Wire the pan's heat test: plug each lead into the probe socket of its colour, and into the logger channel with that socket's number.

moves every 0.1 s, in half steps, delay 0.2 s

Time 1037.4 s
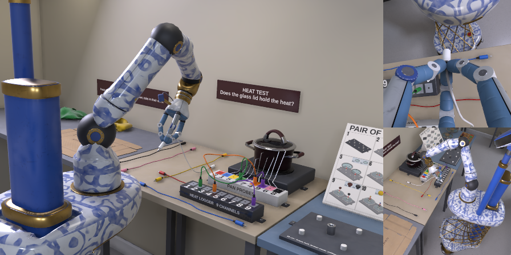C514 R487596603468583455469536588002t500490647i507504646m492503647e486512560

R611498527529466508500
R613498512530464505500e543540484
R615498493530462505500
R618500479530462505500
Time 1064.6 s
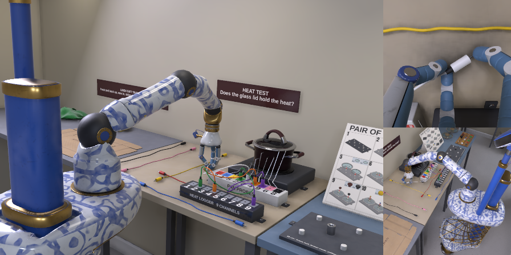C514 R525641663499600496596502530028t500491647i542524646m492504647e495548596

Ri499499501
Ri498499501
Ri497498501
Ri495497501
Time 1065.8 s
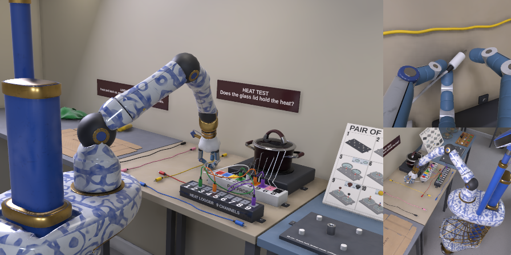C514 R525640663510591540594478525024t500491647i538521646m492504647e497533580

R496494496547498491500
R500496497526500495500
hold
R499500501
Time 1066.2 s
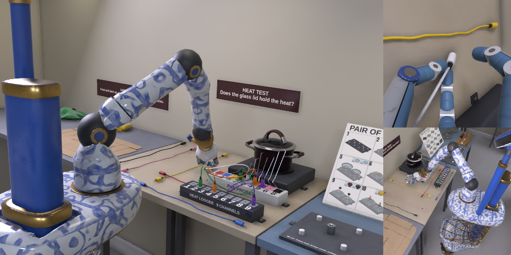C514 R525638663517568571592463514027t500491647i540523646m492504647e499530572

hold
hold
hold
hold
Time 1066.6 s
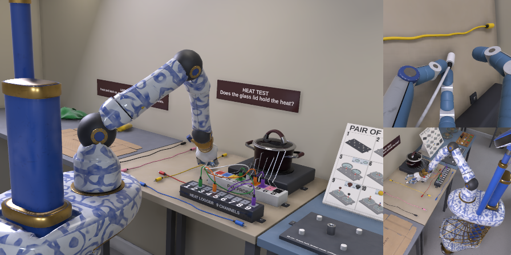C514 R525638663517567572592462513027t500491647i540523646m492504647e499530572

Ri484491501
Ri490495504
Ri490495504
Ri488493502
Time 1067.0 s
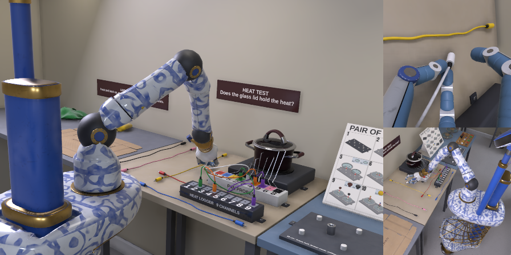C514 R525638663517567572592462513020t500491647i532518648m492504647e499530572

Ri485491499
Ri484490498
Ri485491497
Ri490494497
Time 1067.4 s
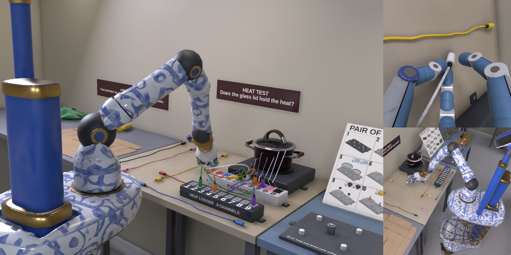C514 R525638663517567572592463513010t500491647i519511650m492504647e499530572

hold
Ri496498498
Rt500501499i494497496m502500499
Rt500502499i492496496
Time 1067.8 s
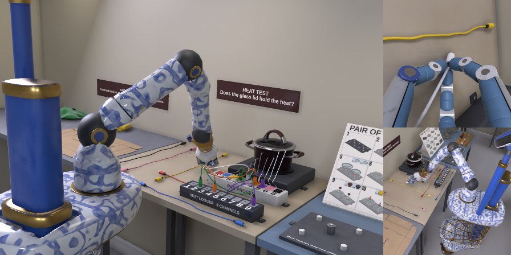C514 R525638663517567572592462513004t500491647i511506648m492504647e499530572

Rt500503499i490495495m503500499
R500492500500498500500i490495495
R500482500500496497500t500504499i489494494m504500498
R502464496496494493500i489494494m505499498
R497448491492490488500
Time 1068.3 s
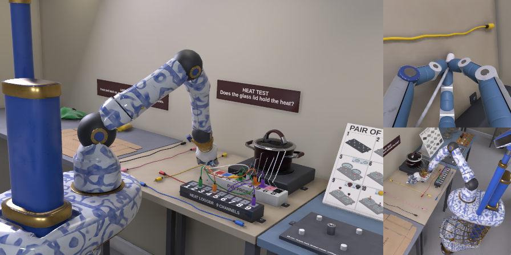C514 R525637663517567572592463514003t500492647i509506647m492504647e499530571

R493428481488482484500
R491412470484476480500
R491400459481470477500
R489394450480466473500
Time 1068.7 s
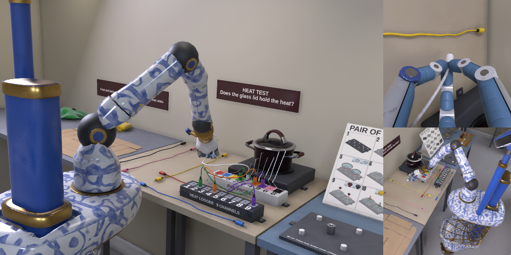C514 R524624660517570569586455525002t500492647i509506647m492504647e494520562

R490388446478464471500e498490381
R487388446477462472500e496498394
R489396442478460474500e490500408
R486408436478460474500e485500420
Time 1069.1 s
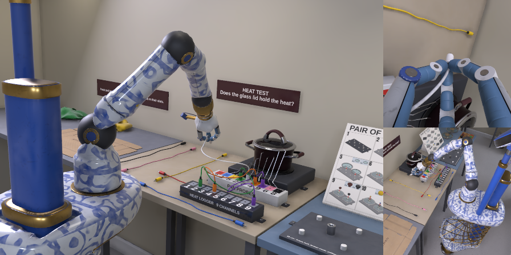C514 R522602649516577561566445551002t500492647i509506647m492504647e492516539

R485432423478460477500
R490458411477460478500
R504480400478458480500
R520492393478458480500
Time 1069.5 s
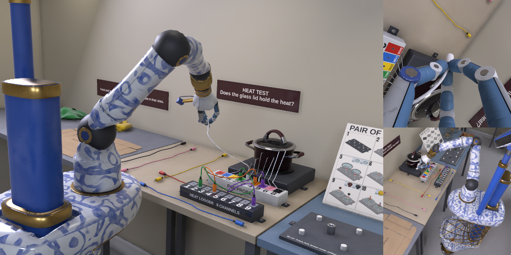C514 R519585634515584552538446575002t500492647i509506647m492504647e487516522

R541498392478458482500
R555500395478456482500
R562500397476456484500e513550447
R562500397476456484500
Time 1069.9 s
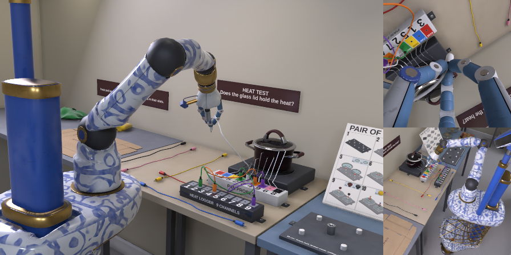C514 R524584611514589543505456590002t500492647i509506647m492504647e487524507

R561500396478456485500
R558500395479456487500
R548504397478456488500
R534512402478456488500
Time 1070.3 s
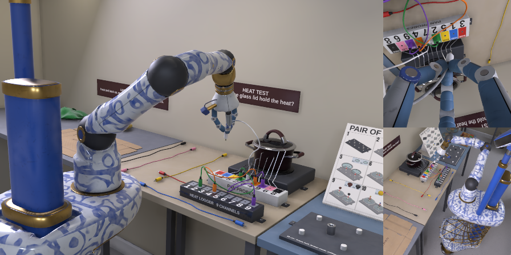C514 R537584589512594533471471591002t500492647i509506647m492504647e488532497

R519536421479454490500e499534470
R510562441479454492500e508540476
R505590465479454492500e515540486
R501606480480456494500e520538495
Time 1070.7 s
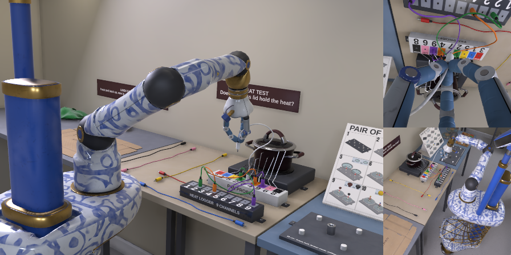C514 R543587572511596524445486582002t500492647i508506647m492504647e487537492

R499602490482458495500e525538501
R500588494483462497500e525534506
R500566497486470497500e521526508
R499546501490476498500
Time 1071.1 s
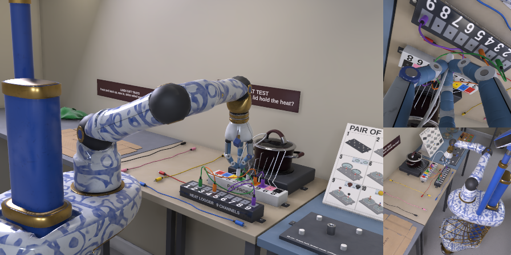C514 R544608566509599513421499561002t500492647i508506647m492504647e491546490

R499528501493484498500
R500518500496490498500
hold
hold
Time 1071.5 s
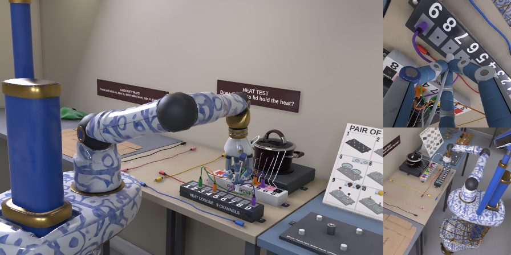C514 R544619565508599507411504545002t500492647i508506647m492504647e495550492

hold
R501504499
R503508497
R503510497
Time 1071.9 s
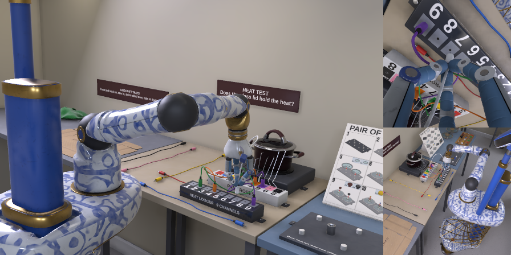C514 R544620565509599506410505543002t500492647i508506647m492504647e495550492

R501510499
R500508500
R499506501
hold
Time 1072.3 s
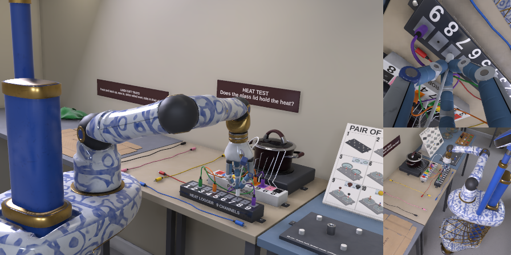C514 R545622565509599506410505543002t500492647i508506647m492504647e496551492

R500502500
hold
hold
R500504500494500508500
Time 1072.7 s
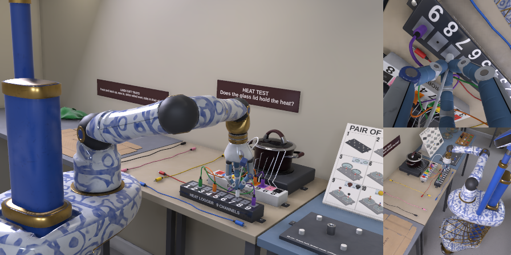C514 R544623565509599507410505543002t500492647i508506647m492504647e496551492

R500508503488500514500
R500518503490500512500
R499526501t500500499i500499500m501500500
R499528499497500503500i501499500m502500499e510522502
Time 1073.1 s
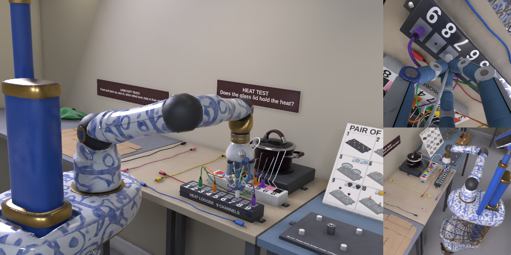C514 R544624565503600502410502543002t500492647i508506647m492504647e498551495

R500530500499500501500t500500498i502499500m504500498e508522500
R501518499t500502498m506499498
R500510497
R500500497t500504499i500498501m507499499
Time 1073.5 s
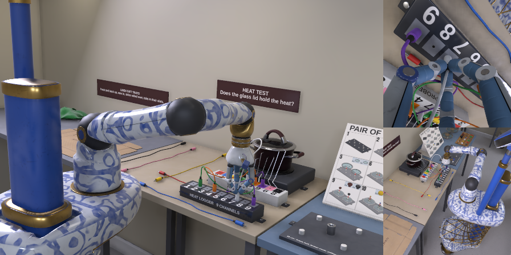C514 R544627565501600501410501543003t500491646i509505646m492504646e500553497

R500494497
R500494497t500502501i498500500m501500500
Rt500502501i496500499m502499499
Rt500502501i494500498m503498497
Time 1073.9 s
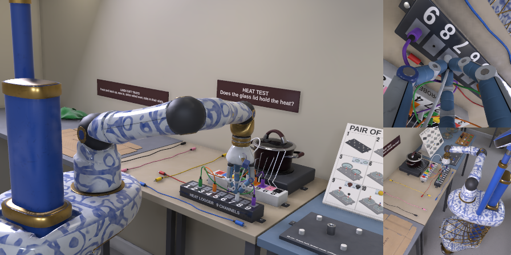C514 R544626565501600500410501543004t500491647i511505648m492505648e500553497

Rt500503500i493499497m505496496
Rt500498499i499499499m500500499
Rt500493498i504501499m496502499
R500498500t500492498
R500490500t500494499i504502499m496502498
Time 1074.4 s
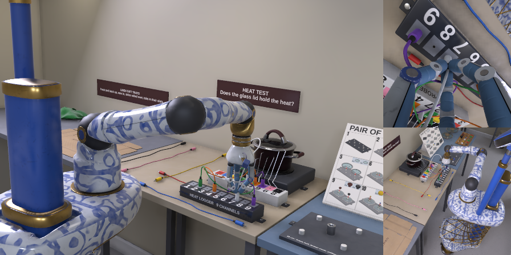C514 R544626565501600500410501543006t500490647i509506647m490506647e500553496

R500478500t500499500i502501500m499501500
R497456503500502500500
R496436504500506500500e490472504
R491414511500512500500e488460511
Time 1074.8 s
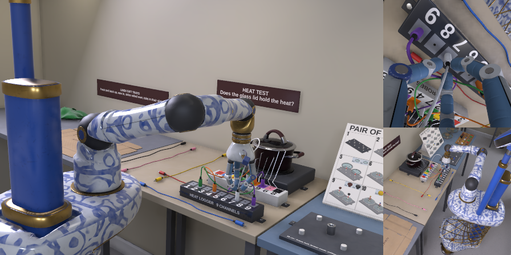C514 R544623565501600500410501543014t500485646i513507646m487507646e499551497

R485398517500520500500e484448518
R480390525499526501500e482438525
R472392532499530501500e482438531
R462410547500532500500e483442535
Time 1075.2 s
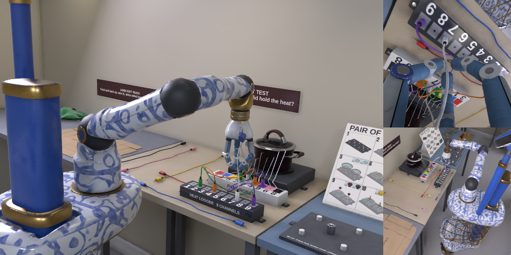C514 R541600569501600500417501555013t500486646i513507646m488507647e495539500

R447436561500532500500e486448541
R433466577500532500500e492454546
R423488590500532500500e496458554
R417498595500532500500e498460562
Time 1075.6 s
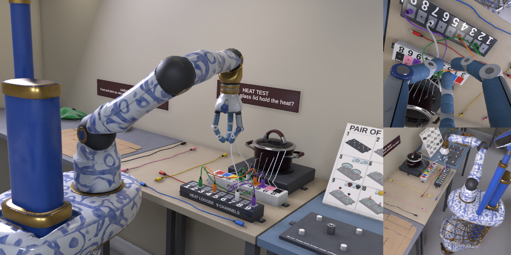C514 R532586579502600500430502571013t500486646i513507646m488507647e493530506

R415500597501532501500
R417502595501532501500
R420506595501532501500
R423520590501532499500
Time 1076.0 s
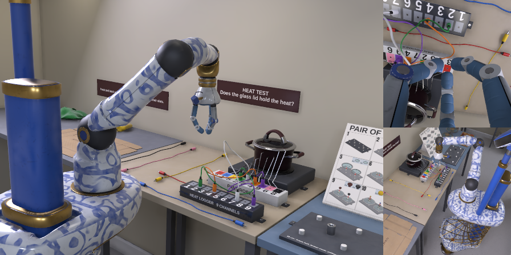C514 R515586599502600499448502586013t500486646i513507646m488507647e492521519

R428540582501532499500e498484576
R440566571503530500500
R449588562503530500500
R450600558503532500500
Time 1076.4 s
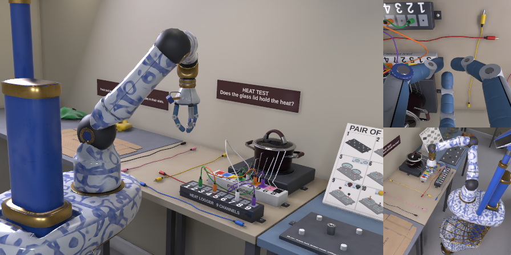C514 R499591617503600498470503595013t500486646i513507646m488507647e490514536

R450604555503532500500e519524584
R453604552501532499500e520532585
R458602548501532499500
R466590537501532499500
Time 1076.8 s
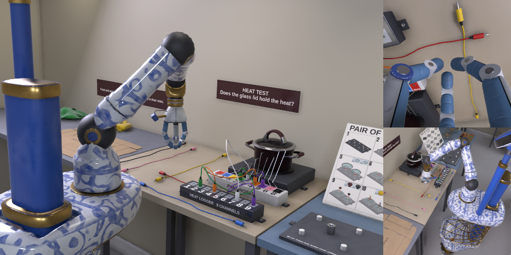C514 R487615631503600498496503600013t500486646i513507646m488507647e493518558

R478576526503532500500
R490554512503526500500
R496532504501518499500
hold
